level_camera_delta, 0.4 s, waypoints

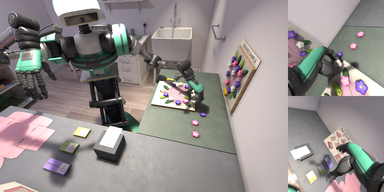R -380 277 408, 0 100 0, 19 0 -98, 96, tips 15 -12 123, 21 106 124, 4 106 125, -13 107 122, -28 104 102. L 272 582 620, -1 100 -1, -72 0 69, 28, tips 15 -27 124, 24 -69 125, 6 -70 125, -10 -41 57, -22 -41 51. Base. Camera 667, -4 65 76, 100 7 0

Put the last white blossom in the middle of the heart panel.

R501499500500500500500 L469501588500516500486t501485496i499507499m500507498r500499500l501500501 B500500500
